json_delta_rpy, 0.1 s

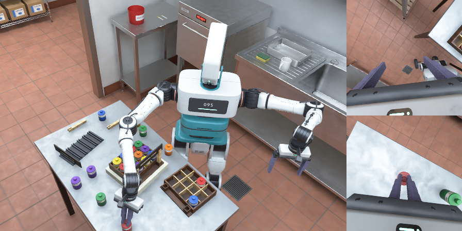R 677 -348 74, 24 -11 -96, -41 -91 0, 17. L 432 378 249, 0 0 -100, -1 -100 0, 128. Base. Camera 1325 -121 1406, -72 -4 -69, -9 100 4

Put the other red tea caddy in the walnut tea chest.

{"right": {"position": {"x": -0.3, "y": 0.4, "z": 8.5}, "grip": 0.00}}
